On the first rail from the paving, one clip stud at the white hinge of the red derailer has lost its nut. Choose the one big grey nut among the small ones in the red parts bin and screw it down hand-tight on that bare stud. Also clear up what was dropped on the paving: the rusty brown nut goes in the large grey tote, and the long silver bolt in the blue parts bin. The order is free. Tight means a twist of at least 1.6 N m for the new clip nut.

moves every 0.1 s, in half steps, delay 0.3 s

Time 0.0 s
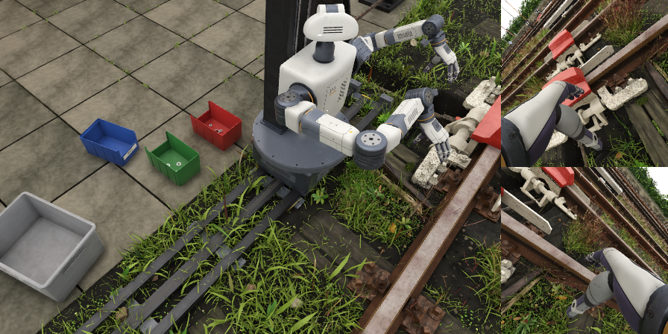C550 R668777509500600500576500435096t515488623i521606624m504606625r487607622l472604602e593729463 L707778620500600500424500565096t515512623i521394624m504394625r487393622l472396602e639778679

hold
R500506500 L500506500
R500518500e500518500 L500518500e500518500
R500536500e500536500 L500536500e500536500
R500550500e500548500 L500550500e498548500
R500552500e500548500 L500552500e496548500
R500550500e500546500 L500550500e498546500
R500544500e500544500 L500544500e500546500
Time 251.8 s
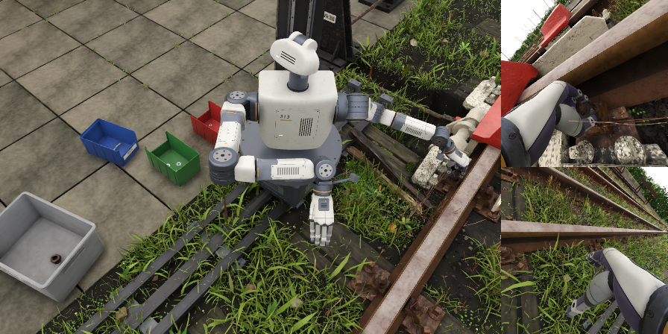C550 R562794432500600500500500400096t515488623i521606624m504606625r487607622l472604602e478745460 L738867550512599494409514539014t523470622i524427629m507455563r490457556l478458551e635814596

L508502500502462506500t493497501i495489499m500502511r500503510l501503509
L506502498502464508500t494480496i493494500m500502509r500503508l501503507
L504500498502472508500t497468490i495512499m500501504r500501503l500501503
L504504500502480506500t501456480i499533494m500499498r500500497l501500498
L506504500500490502500t502457479i501531493m500500497l501499498
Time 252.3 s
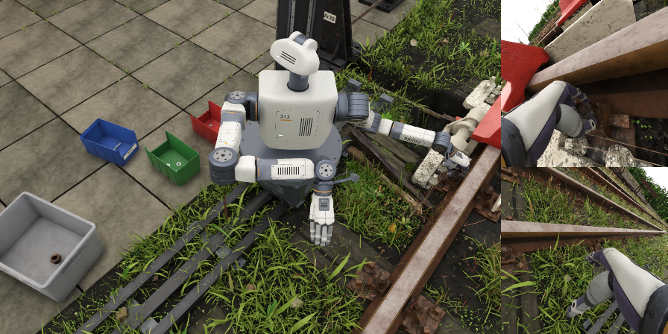C550 R562794432500600500500500400096t515488623i521606624m504606625r487607622l472604602e479745460 L738867550509600499401510508022t520475624i520418629m507457569r490460563l479461557e634822587

Lt502453483i502533487m500500497r500500497l501499498
Lt502449485i502527488m500500497l500500498
Lt501457490i501518493m500500497r500499497l500500498
Lt498466492i500510497m500500497l500500498
Lt498483496i500506499m500500499r500500499l500500499
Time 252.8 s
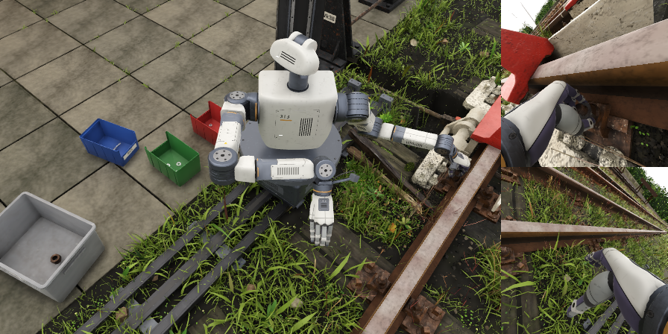C550 R562794432500600500500500400096t515488623i521606624m504606625r487607622l472604602e478745460 L738867549506600500400506499016t518472627i516426627m507455566r490459559l479460554e635824583

Lt500501499i501501501m500500502r500501501l500500501
Lt500503499i501499501m500500502
Lt500503499i501497501
Lt498510497i500492499m500500502r500500502l500500502
Lt497512496i500494499m500501506l501501502
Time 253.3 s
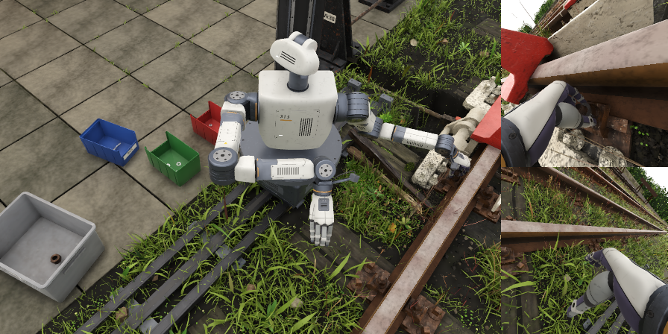C550 R562794432500600500500500400096t515488623i521606624m504606625r487607622l472604602e478746460 L738867549506600500400506499021t519476628i516424627m507455565r490460559l479460553e635824583

Lt496509496i499500499m500500506r500500502l501502503
Lt497501499i499506500m499501509r500500502l501501503
Lt498496500i499507499m499501508r500500502l500500502
Lt500495501i500504500m499500508r500500502
Li500502500r500500502l500500501
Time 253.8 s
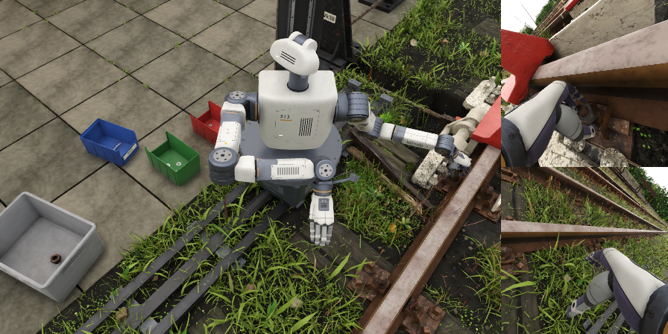C550 R562794432500600500500500400096t515488623i521606624m504606625r487607622l472604602e478745460 L739866549507600500400507499033t515487624i515421626m506456570r491460562l479462557e635824583

Lm500498506r500500502l500500502
Lt500499500m500497506r500500502
Lr499500502
hold
Lr500500501
Lm500498504
Lt500495500i500506500m500499502
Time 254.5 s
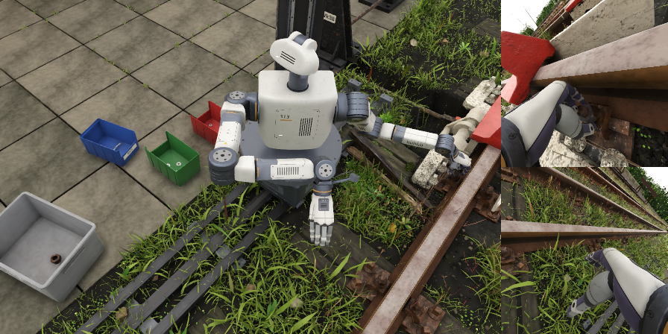C550 R562794432500600500500500400096t515488623i521606624m504606625r487607622l472604602e478746460 L739866549508600500400508499025t515481624i515425626m506457575r490460566l479461560e635823583

Lm500499500
Lt500495500i500506500
Lt500492499i501509498m500500499
Lt502474493i504526492m500500498r500500497l500499498
Lt504459483i506539482m500500497l501500497
Lt505456480i507542479m500500497r500500497l501499497
Lt504456480i507544478m500500497r500500497l501499497
Lm500500497r500500497
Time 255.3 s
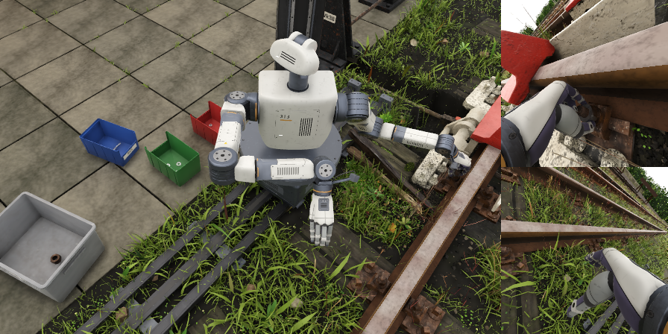C550 R562794432500600500500500400096t515488623i521606624m504606625r487607622l472604602e478746460 L739866549507600500400507499019t516477624i516430626m506456571r490460564l479461558e635823583

Lm500500497r500500497l500500498
Lm500500497r500500497l500500498
hold
Lt503458481m500500497r500499497l500499498
hold
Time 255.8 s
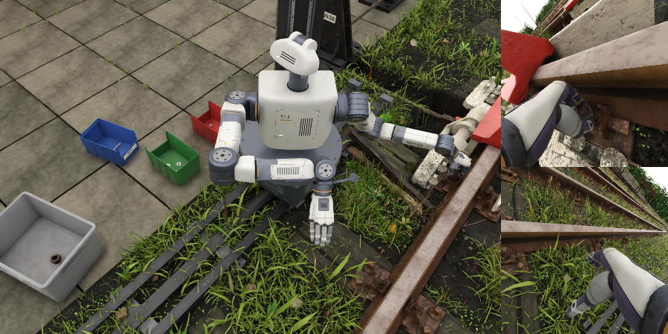C550 R562794432500600500500500400096t515488623i521606624m504606625r487607622l472604602e478745460 L739866549507600500400507499018t516476624i514429625m506456566r491460559l479460554e635824583

hold
L500504504500508496500m500499499r499499499l500499499
L502504508500518492500
L504504510502528492500
L506502510502532494500t501457480r500498499
L508504510500534494500
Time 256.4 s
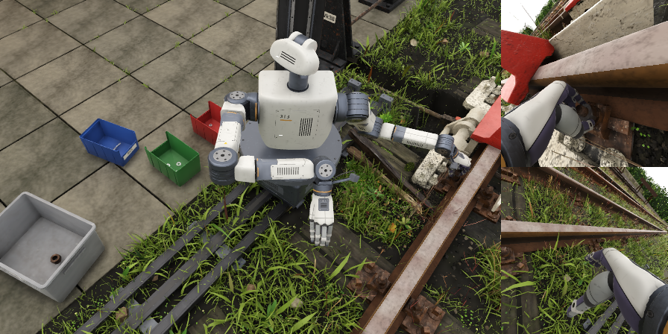C550 R562794432500600500500500400096t515488623i521606624m504606625r487607622l472604602e478745460 L739866549509600499400509503018t517476624i514429625m506455563r490459557l478459552e634823585

L508502508500536494500
L510502508500538494500t493457480
L510502508500538492500
L512500508498538490500t487457480i508543477
L512500506498536490500
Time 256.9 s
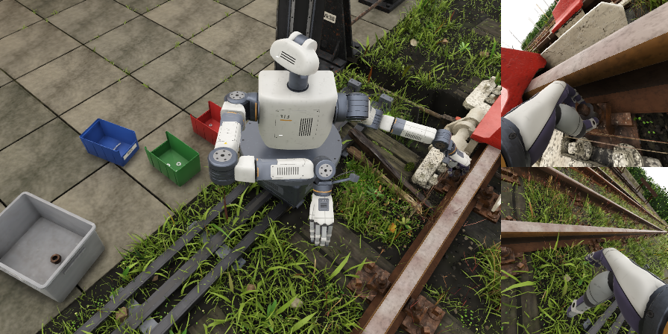C550 R562794432500600500500500400096t515488623i521606624m504606625r487607622l472604602e478746460 L739866551511599497405512530018t527476624i514430625m506455563r490457556l478458551e637815594

L512500504498524492500t481457480
L508498502500512494500
L508498502
hold
Li507542477
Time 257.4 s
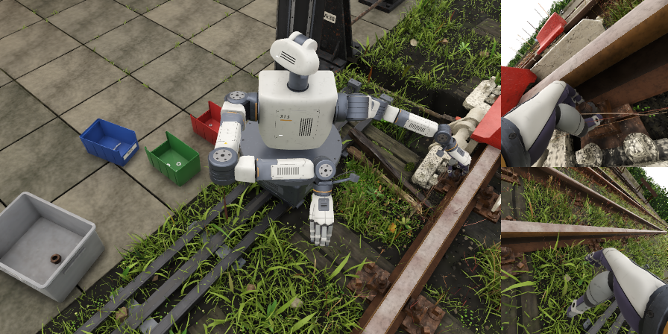C550 R562794432500600500500500400096t515488623i521606624m504606625r487607622l472604602e478746460 L740866551513599492416515551016t536476623i515433624m506455563r490457556l478458551e640808599

L508500504500512494500
L512500506500526492500
L514502505500536490500
L516500503498540490500
L514500501498534492500
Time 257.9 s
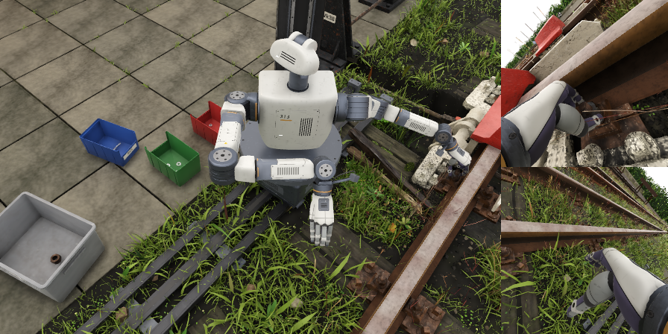C550 R562794432500600500500500400096t515488623i521606624m504606625r487607622l472604602e478745460 L741867551513599490419516557016t538475622i515434624m506455563r490457556l478458551e641807599

L512498502498522492500t471457482i507539478
L508498502t479457483i508538480
hold
Lt477457483i508539479
L508498498
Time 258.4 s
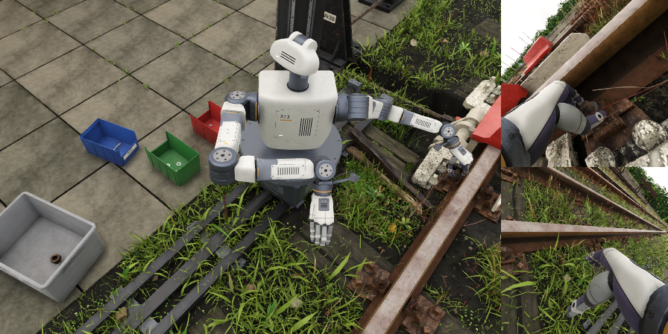C550 R562794432500600500500500400096t515488623i521606624m504606625r487607622l472604602e478746460 L742867552514598486432520571012t547473620i515437624m506455563r490457556l478458551e644808596

L510496492498506498500
L511496484496510496500t477457483i509540478
L511494478494512494500
L507492472492512496500
L503492468492512498500
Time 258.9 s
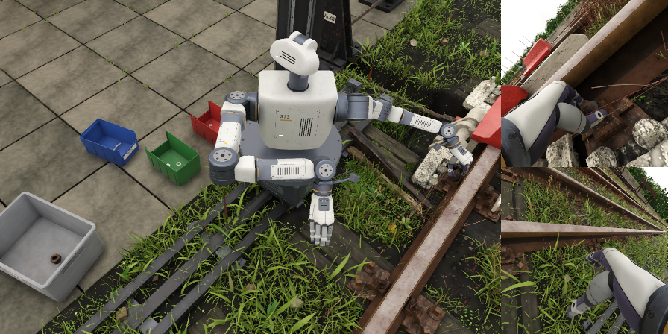C550 R562794432500600500500500400096t515488623i521606624m504606625r487607622l472604602e479745460 L742867551515598485435521573010t549472620i515439624m506455563r490457556l478458551e644808595

L501492464494512498500
L506496490t479465483i507532479
Lt486483492i507530480
Lt487492498i507529480
L508494502502504504500
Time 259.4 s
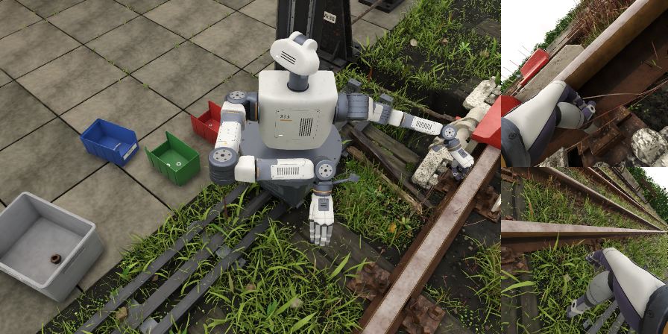C550 R562794432500600500500500400096t515488623i521606624m504606625r487607622l472604602e478746460 L742867545517596479440527576000t535440609i517450622m507456561r490457556l478458551e643811592

Lt488492497
L508498508t489500502i507528480m500498503
hold
L500500500500500500500t489500502i507529480
Li506529479
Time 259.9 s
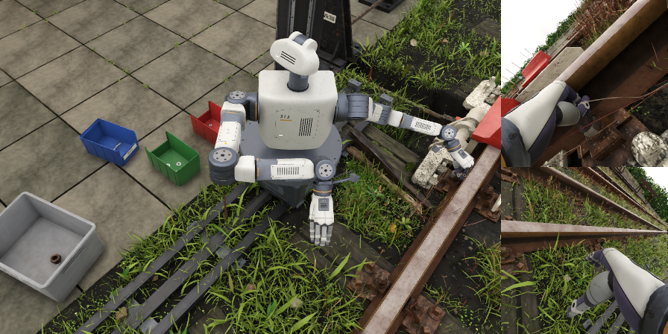C550 R562794432500600500500500400096t515488623i521606624m504606625r487607622l472604602e478745460 L742866545517596478441528576000t531431607i518452621m506457559r490457556l478458551e643811592

Lt490500501
Lt491500501i505528479
Lt492500501i505528478
Lt492501502i504526479l500500499
Lt491507506i501520485m500498502r500499499
Lt490513510i499514490m500498503
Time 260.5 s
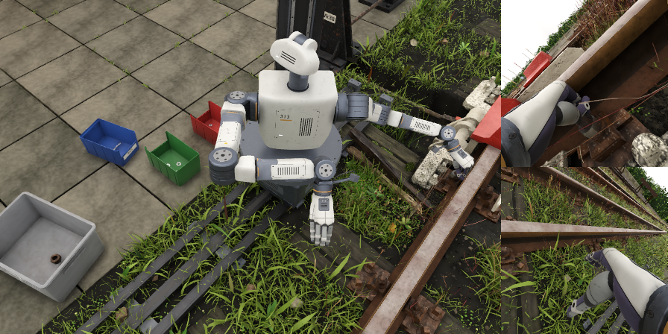C550 R562794432500600500500500400096t515488623i521606624m504606625r487607622l472604602e479746460 L742866544519596478441529575000t531432608i518453621m507457559r490457556l478458551e643812592

Lt491513509
Lt489514510i496512491
Lt486518512i492502496m500498501r499500499l500499499
Lt483524514i488492500
Lt484526514i489489501m500499503r500500501l500500501
Lt491512506i494496499m500501504r500501502l501501502
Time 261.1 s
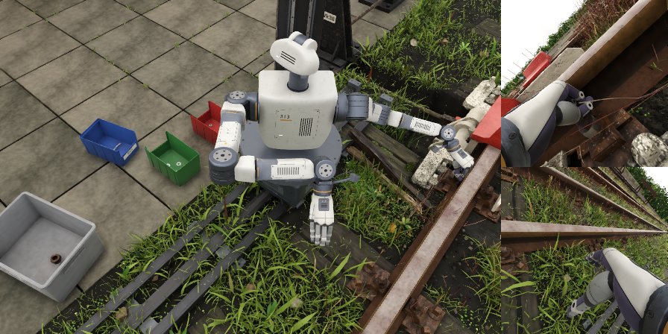C550 R562794432500600500500500400096t515488623i521606624m504606625r487607622l472604602e478745460 L741866544518596478441529575000t539439611i524455619m507456559r490456555l478458550e643812592

L508496504t494508503i496498499m500501504r500502502l501502502
L502490504t492516504i495489503m499500504r500502503l501502503
L496480504t491529505i495477504m499501508r500502506l501503504
L488468504t490532505i495473504m499501509r500502508l501501504
L486462507t488534503i496474502m500500505r500501506
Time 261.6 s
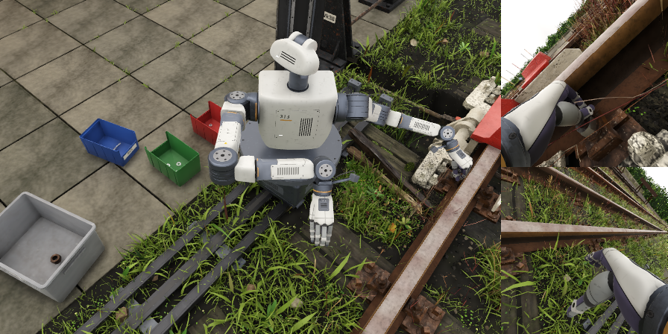C550 R562794432500600500500500400096t515488623i521606624m504606625r487607622l472604602e478746460 L740866544518596478442529576000t529449621i518451620m507456563r490458556l478459552e642812593

L490456512t487533501i498477501m500500503r500500504l500500502
L494460512502494502500t487523498i499484501m500500502l500500502
L500476506502480504500t496503499i500488501m500500503
L504490502502468506500t501494501i501493501l501500502e488498510
L506496502502462508500t503491501e488508500
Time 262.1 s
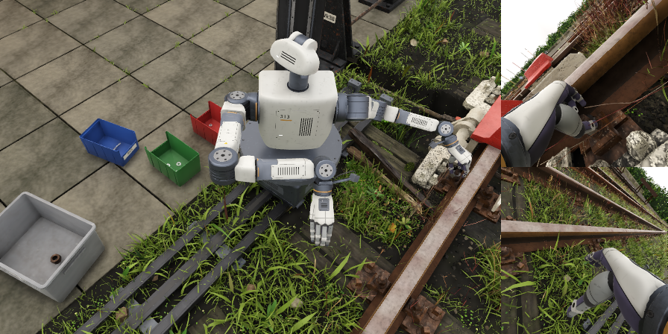C550 R563794432500600500500500400096t515488623i521606624m504606625r487607622l472604602e479745460 L737858547518596479441528576033t516488625i514423624m506457572r490460565l478461557e638808600

L506496500502462508500i500497500l500500502
L506496500504462506500t500497500i500498501l500500501
L504498502504462506500i500498501
L504498502502460506500i500499500
L502498502502460508500i499500500
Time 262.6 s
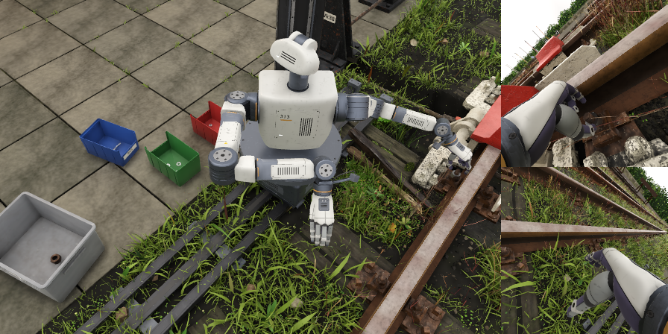C550 R562794432500600500500500400096t515488623i521606624m504606625r487607622l472604602e478745460 L737856548517598486420522556031t515484625i516420626m506457574r490460566l479461559e635808601

L500498502504462508500i499502500
L498500502504462508500i499504499
L498498500504462506500i500504499
L498498500504462506500
L498498500504460508500i500501500
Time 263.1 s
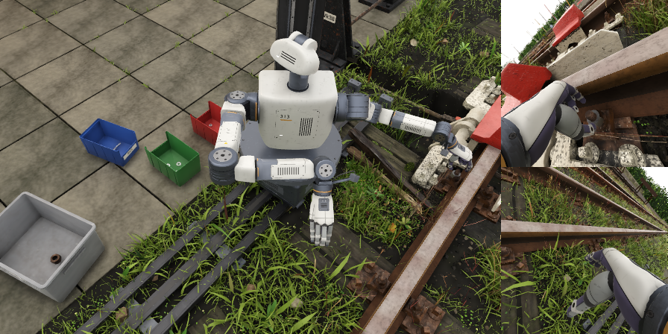C550 R562794432500600500500500400096t515488623i521606624m504606625r487607622l472604602e478745460 L737856549514599494405515527030t515483625i515420626m506457574r490460566l479461560e634816595

L498498500504466506500
L498498498502482504500
hold
hold
hold
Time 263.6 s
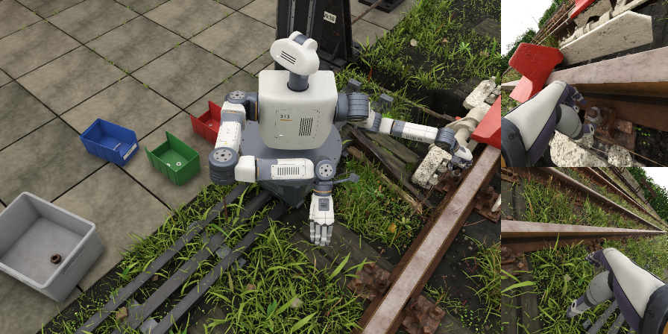C550 R562794432500600500500500400096t515488623i521606624m504606625r487607622l472604602e478745460 L737855550510600501401510495028t515483625i515424625m506457574r490460566l479461560e635821587

hold
L504514502
L506528502500500502500
L508536500
L508536500500502504500
L506534500
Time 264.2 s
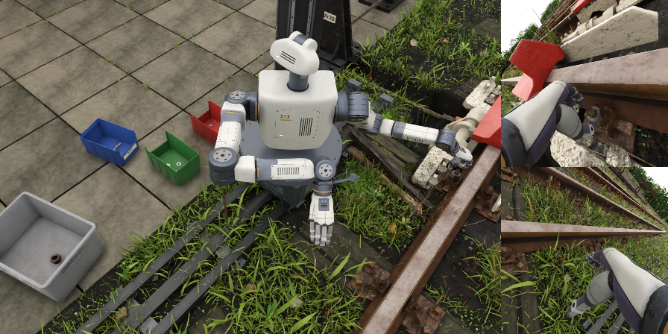C550 R562794432500600500500500400096t515488623i521606624m504606625r487607622l472604602e478745460 L737858550508600501400508495028t515483625i515424625m506457574r490460566l479461560e635822586

L506526500
L504520500
L502512500500500502500
L500508500
hold
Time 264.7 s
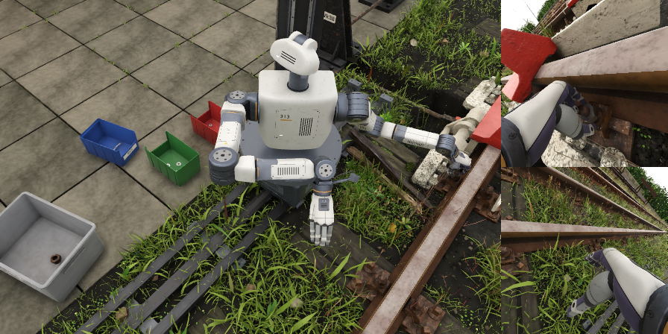C550 R562794432500600500500500400096t515488623i521606624m504606625r487607622l472604602e478745460 L739866550507600501400507496028t515483625i515424625m506457574r490460566l479461560e636823584

Lm500499502
hold
Lm500499503
Lt500487500i500512500m500500502
hold
Lt500491500i501513500
Lt501483495i502516495m499500500r500500499l500500499
Lt503466487i505531487m500500497r500500497l501500497
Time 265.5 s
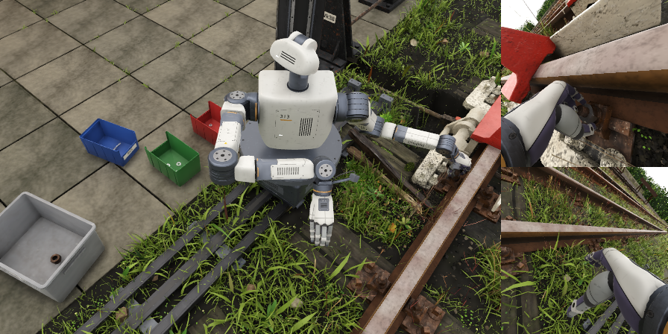C550 R562794432500600500500500400096t515488623i521606624m504606625r487607622l472604602e478745460 L739866550506600501400506496021t515479625i515429626m506457573r490460566l479461560e637822584

Lt505454478i508542477
Li508541479m500500497r500500497l501499497
Lt505454479i509543478m500500497r500500497l501499498
Lm500500497l500500498
Lt504455479m500500497r500500497l500500498
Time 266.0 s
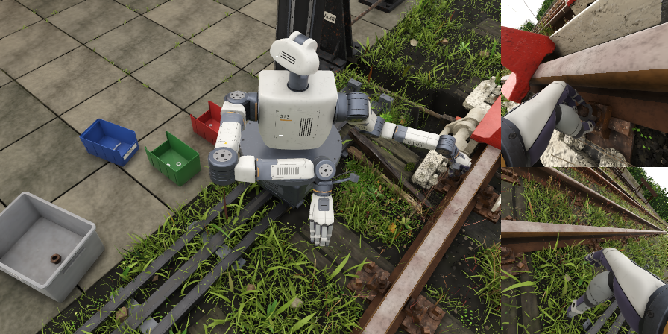C550 R562794432500600500500500400096t515488623i521606624m504606625r487607622l472604602e478745460 L739866550505600501400505495018t516476624i515431625m506457570r490460563l479461556e637822584

hold
Lm500500497r500499497l500499498
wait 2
L502502504500512498500m500499499r500499498l500499498
L502502508500526494500
L504502510500534494500
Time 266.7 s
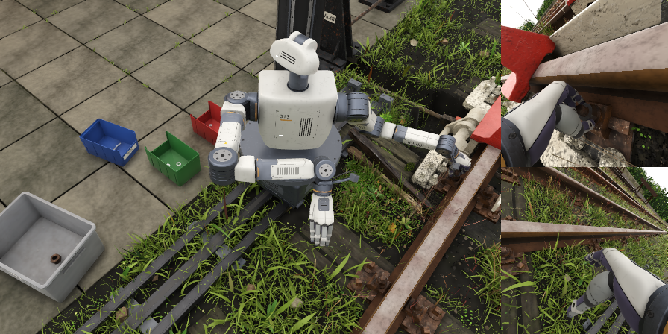C550 R562794432500600500500500400096t515488623i521606624m504606625r487607622l472604602e478745460 L739866550505600501400505495017t516476624i514430625m506456564r490459558l478459553e636822584

L506502510500536494500t501455479m500499499r499499499
L508502510500538494500
L508502510500540492500t495455479
L510502510498540492500t491455479r500499500
L512502508498540492500
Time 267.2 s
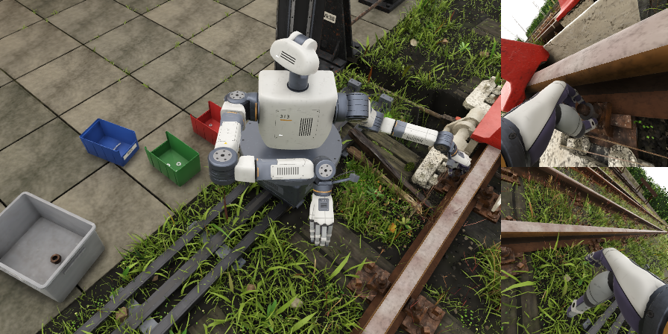C550 R562794432500600500500500400096t515488623i521606624m504606625r487607622l472604602e478745460 L739866551508600499402508519018t524476624i514431625m506455563r490458556l478458551e637817592

L512502508498540490500t484455479i508543478
L512502508498540490500
L512502506496540492500t479454479i508542477
L514500505496540492500
L514500501498542492500
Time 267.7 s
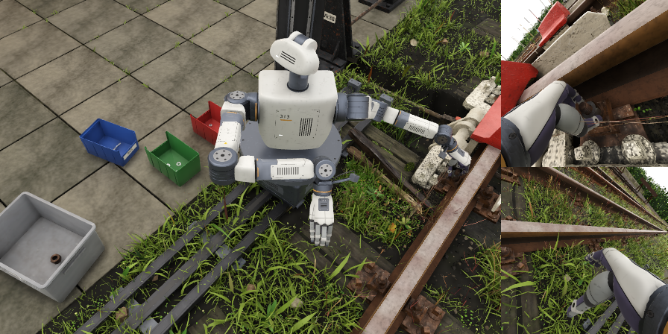C550 R562794432500600500500500400096t515488623i521606624m504606625r487607622l472604602e478745460 L740867552511599493414513549016t536476623i515434625m506455562r490457556l478458551e641807598

L512500500498538492500
L508498500498526494500t470456480i507540477
L506498500498514496500t478456481i508539478
hold
hold
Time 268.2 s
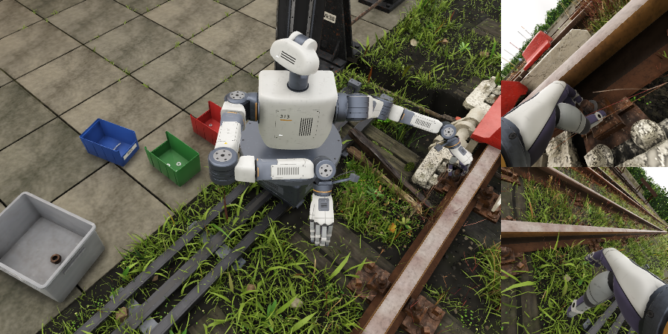C550 R562794432500600500500500400096t515488623i521606624m504606625r487607622l472604602e478745460 L742867552512598487433518572011t547473620i515438624m506455562r490457556l478458551e645807596

hold
L506498496498516498500t475459484i508537480
L506498492496530498500t475460485i508536481
L506498488494536498500
L503498484494534498500t473463488i507534483
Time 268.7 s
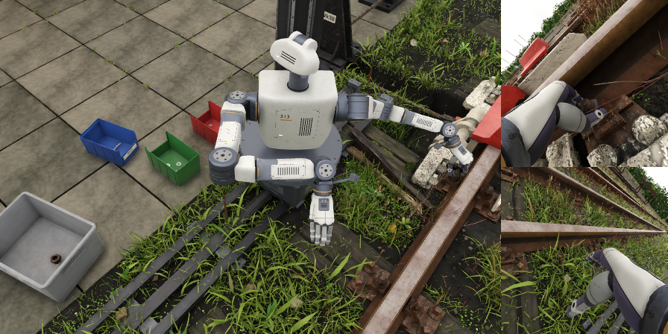C550 R562794432500600500500500400096t515488623i521606624m504606625r487607622l472604602e478745460 L742867552512598486435519574009t549470620i515438624m506455562r490457556l478458551e645808594

L499498484t470466490i506530485
L497498486498512500500t469469493i505526488
Lt467473495i504522490
L495498486498508502500t467475497i504519492
Lt466478498i503517493
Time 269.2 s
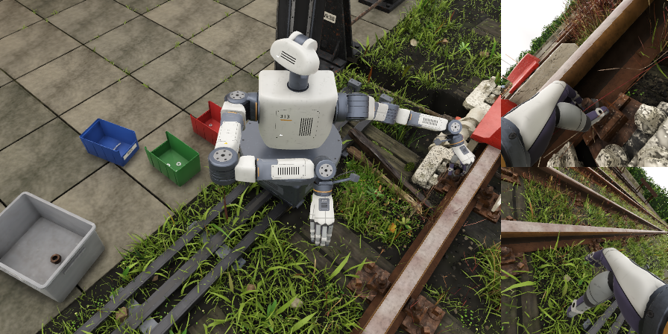C550 R563794432500600500500500400096t515488623i521606624m504606625r487607622l472604602e479745460 L743867552511598481451522585007t554470618i516441624m506455562r490457556l478458551e650807590

Lt466479498i503515494
L495500486498512500500t468471494i504523490m500500501
L495500486498520500500t469466491i505527487
L493500482496524500500t470463489i506530484
L491500478496526500500t469464489i506529484
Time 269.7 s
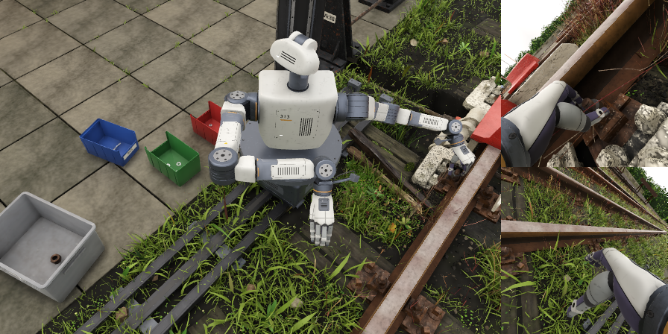C550 R562794432500600500500500400096t515488623i521606624m504606625r487607622l472604602e479745460 L743867552510598481452522585008t554471619i516441624m506455562r490457556l478458551e651807589

L489498478496522500500t468466490i505527485
L487498479t467468492i505525487
Lt467469493i505522489
Lt474467491
Lt474467491i505523489
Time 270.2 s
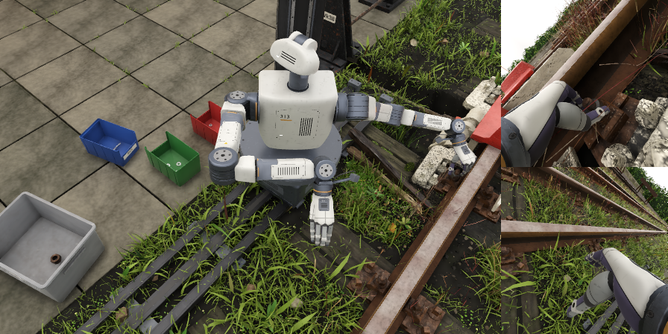C550 R563794432500600500500500400096t515488623i521606624m504606625r487607622l472604602e479745460 L744867552509597478462523589008t550472620i516443624m506455563r490457556l478458551e656806586

L489500480t479469492
L492500490498494500500t479476495i503514494m500500502r500501502l500501501
L496500502500480500500t476493501i500496500m500501503r500501504l501502505
L492498506502470500500t475507503i499484501m500501509r500503507l501503506
L490496502502466498500t477510503i499484501m500501506r500502507l501501506
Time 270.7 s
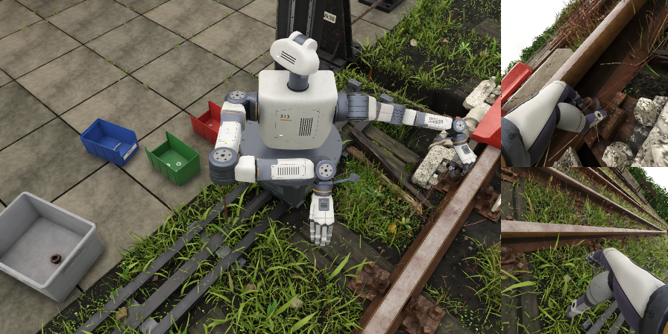C550 R562794432500600500500500400096t515488623i521606624m504606625r487607622l472604602e478745460 L744867552507597479462523590009t547473621i516442624m507455563r490457556l478458551e655805586

L486490499502462498500t486508500i500485500r500501505l500500504e446504550
L484492501502462498500t488504499i500494500m500500502r500500502e452496550
L484492497502462500500t494500500i500499500m500500504r500500502l500500502
L486496493502462502500i500502500e467498527
L488498488502462504500t501499500i500502500r500500501e472510509
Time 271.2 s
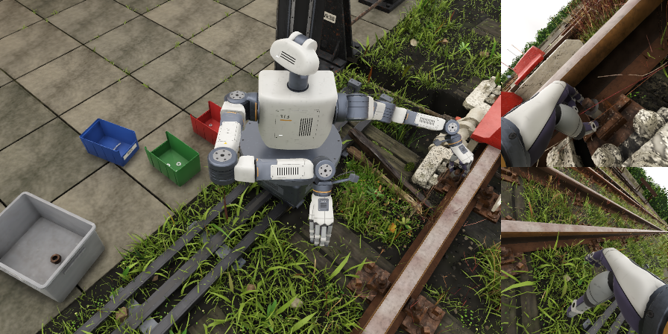C550 R562794432500600500500500400096t515488623i521606624m504606625r487607622l472604602e478746460 L741866553512598484437520575029t519483624i515423625m507456571r490460565l479461558e643807597

L489500486502460504500t501499500e476518499
L493498486504460506500e484524491
L498498488504460506500i501503500
L500500492504460508500i501504500
L502502496504460508500
